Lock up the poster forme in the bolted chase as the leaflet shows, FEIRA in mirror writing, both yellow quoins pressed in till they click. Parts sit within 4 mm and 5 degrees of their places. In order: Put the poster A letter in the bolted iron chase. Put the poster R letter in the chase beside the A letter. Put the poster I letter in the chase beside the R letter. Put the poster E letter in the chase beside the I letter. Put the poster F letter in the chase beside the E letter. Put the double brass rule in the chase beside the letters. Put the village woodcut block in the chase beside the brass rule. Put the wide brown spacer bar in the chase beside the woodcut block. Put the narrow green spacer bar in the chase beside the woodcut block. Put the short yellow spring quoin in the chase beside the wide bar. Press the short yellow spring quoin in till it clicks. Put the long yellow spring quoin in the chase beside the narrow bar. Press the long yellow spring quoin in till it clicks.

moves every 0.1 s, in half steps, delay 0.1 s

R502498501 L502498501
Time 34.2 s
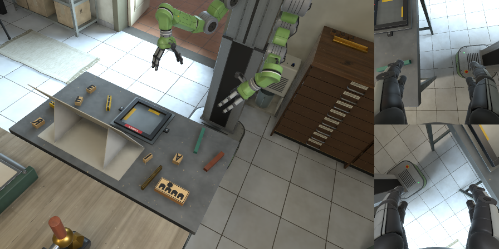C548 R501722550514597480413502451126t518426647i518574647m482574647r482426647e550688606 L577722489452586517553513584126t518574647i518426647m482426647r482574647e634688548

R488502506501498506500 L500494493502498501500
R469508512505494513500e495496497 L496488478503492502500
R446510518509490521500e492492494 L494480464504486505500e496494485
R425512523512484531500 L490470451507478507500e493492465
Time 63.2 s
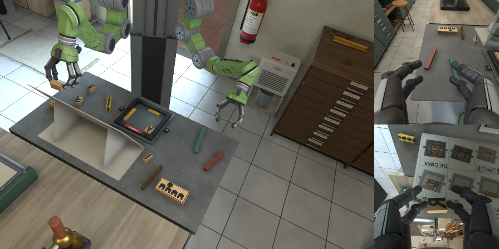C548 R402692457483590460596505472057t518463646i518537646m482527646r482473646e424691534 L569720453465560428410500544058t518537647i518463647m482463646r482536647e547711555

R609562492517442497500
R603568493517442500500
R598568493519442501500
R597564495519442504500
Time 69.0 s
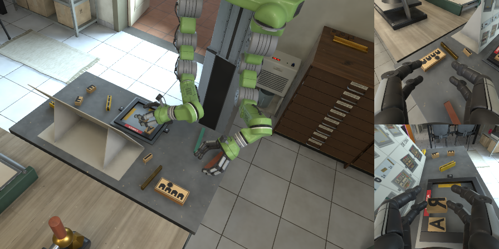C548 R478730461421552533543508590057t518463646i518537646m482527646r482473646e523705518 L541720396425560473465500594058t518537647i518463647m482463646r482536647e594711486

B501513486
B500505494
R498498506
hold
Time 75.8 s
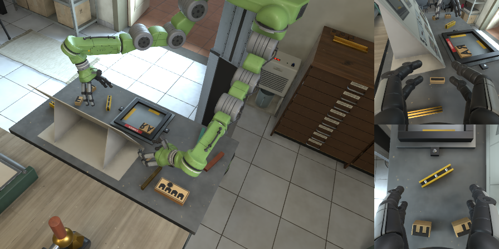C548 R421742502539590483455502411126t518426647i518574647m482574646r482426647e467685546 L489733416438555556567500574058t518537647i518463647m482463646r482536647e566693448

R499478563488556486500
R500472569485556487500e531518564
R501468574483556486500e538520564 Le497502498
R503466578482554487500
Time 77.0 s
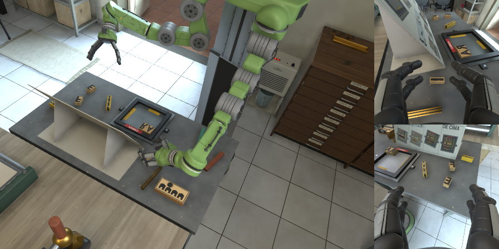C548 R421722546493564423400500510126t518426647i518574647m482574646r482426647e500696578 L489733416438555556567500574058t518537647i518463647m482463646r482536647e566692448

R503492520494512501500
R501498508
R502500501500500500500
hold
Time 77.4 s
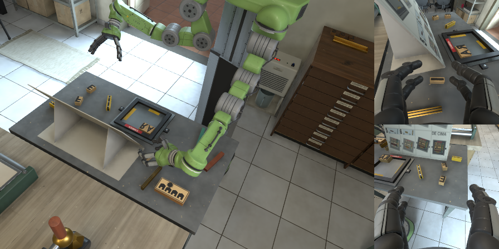C548 R421720551484560422402500521126t518426647i518574647m482574646r482426647e504697579 L489733416438555556567500574058t518537647i518463647m482463646r482536647e566692448

hold
hold
R502498501
L503498502
R502498501
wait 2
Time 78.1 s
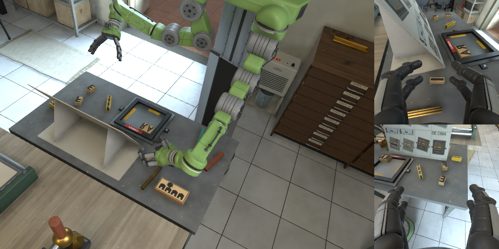C548 R421720551484560422402500521126t518426647i518574647m482574646r482426647e504697579 L489733416438555556567500574058t518537647i518463647m482463646r482536647e566692448

L499514509
L495530514500498500500
L493540517
L491540513
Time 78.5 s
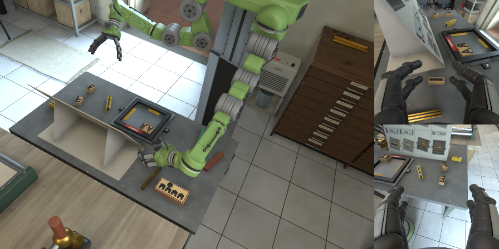C548 R421720551484560422402500521126t518426647i518574647m482574646r482426647e504697579 L488737418438555556567500574058t518537647i518463647m482463646r482536647e566694449

L493536510
L495528507
L499514504
hold
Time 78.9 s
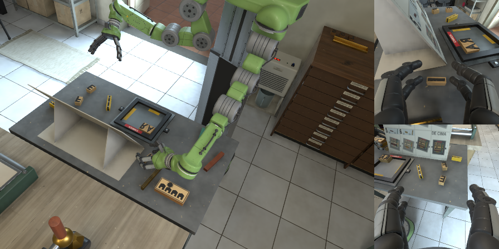C548 R421720551484560422402500521126t518426647i518574647m482574646r482426647e504697579 L487744420438555556567500575058t518537647i518463647m482463646r482536647e565697450

hold
L502498501m500509500r500491500
Lm500510503r500489502
Lm500521495r500479495
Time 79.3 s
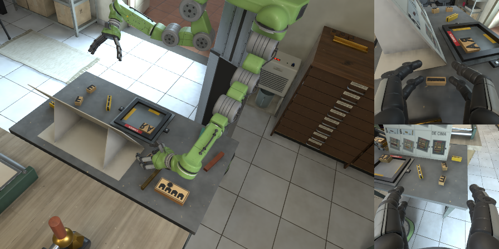C548 R421720551484560422402500521126t518426647i518574647m482574646r482426647e504697578 L487745420438555556567500575058t518537647i518463647m482467646r482532647e565697450

Lm500521494r500479494
Lm500521494r500480494
Lm500520494r500480494
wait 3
L502486501
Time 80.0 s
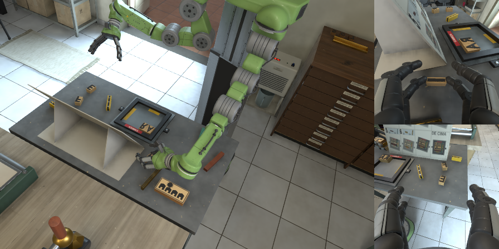C548 R421720551484560422402500521126t518426647i518574647m482574646r482426647e504697579 L487745420438555556567500575058t518537647i518463647m482473646r482527647e565697450

L502470501
L506458502
L514454505499498502500
L530458516499492502500
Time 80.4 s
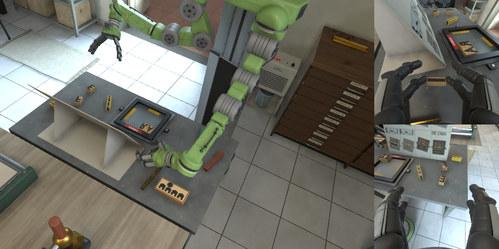C548 R421720551484560422402500521126t518426647i518574647m482574646r482426647e504697579 L487739420438555555566500575058t518537647i518463647m482473646r482527647e565696451

L541464532499488504500
L528470557499488504500
L503478578498488503500
L478486593498486503500
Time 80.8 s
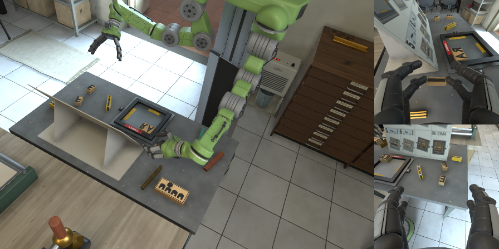C548 R421720551484560422402500521126t518426647i518574647m482574646r482426647e504697579 L493732426432555549560503580058t518537647i518463647m482473646r482527647e573702462

L462494598498486503500
L452498596499488502500e511536571
L448500593499490502500
L450500585498492503500
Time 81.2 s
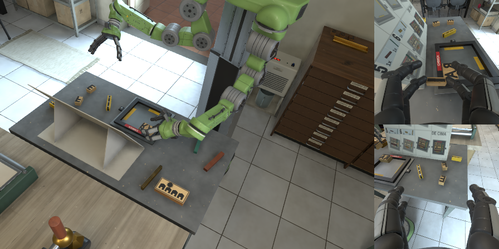C548 R421720551484560422402500521126t518426647i518574647m482574646r482426647e504697579 L485730446427556540551505586058t518537647i518463647m482473646r482527647e577710480

L454500575498492503500
L463502559499494502500
L474502543499496502500
L488500524
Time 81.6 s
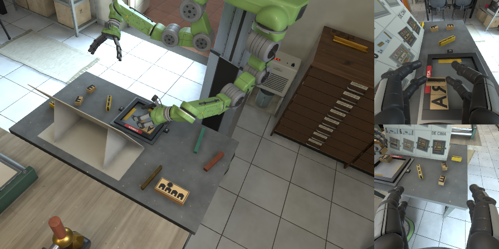C548 R421720551484560422402500521126t518426647i518574647m482574646r482426647e504698579 L475730461425556535546507588058t518537647i518463647m482473646r482527647e579713489

hold
hold
hold
hold
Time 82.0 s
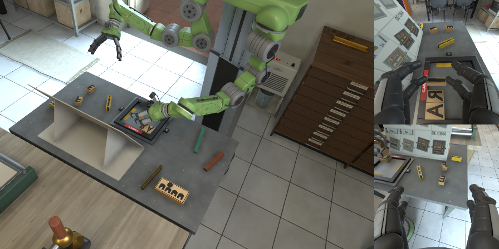C548 R421720551484560422402500521126t518426647i518574647m482574646r482426647e504698579 L473730464424555534546508589058t518537647i518463647m482473646r482527647e579714490

L502516501502498501500
L500534500
L500542500
L503538500
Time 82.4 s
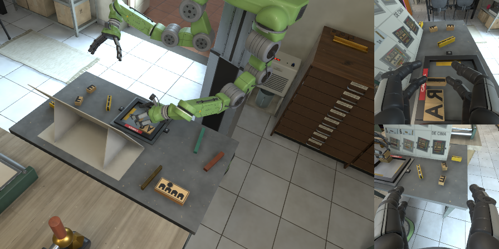C548 R421720551484560422402500521126t518426647i518574647m482574646r482426647e504698579 L473734464424555534545507589058t518537647i518463647m482473646r482527647e579715491

L503530500
L503522500
L503512495
L507506490
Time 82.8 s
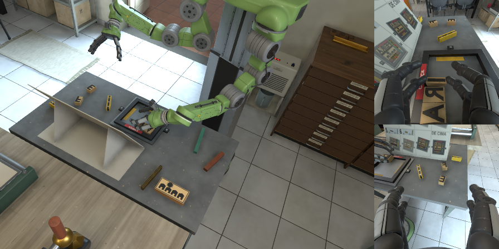C548 R421720551484560422402500521126t518426647i518574647m482574646r482426647e504698579 L473741464424555534545507589058t518537647i518463647m482473646r482527647e580717491

L506502492
L505502496
hold
L503500500
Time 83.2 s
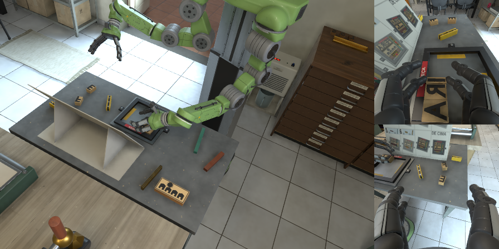C548 R421720551484560422402500521126t518426647i518574647m482574646r482426647e504698579 L473742463423555534545507589058t518537647i518463647m482473646r482527647e580717491

hold
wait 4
L502498497
hold
hold
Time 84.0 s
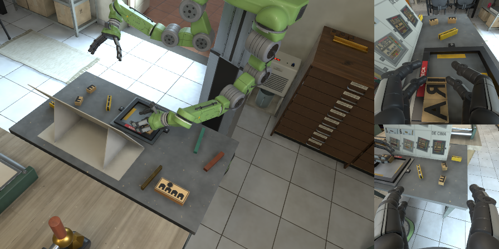C548 R421720551484560422402500521126t518426647i518574647m482574646r482426647e504698579 L473742463424555534545507589058t518537647i518463647m482473646r482527647e580717491

hold
Lm500487500r500513500
Lm500484500r500516500
Lm500484500r500516500
Lm500493500r500507500
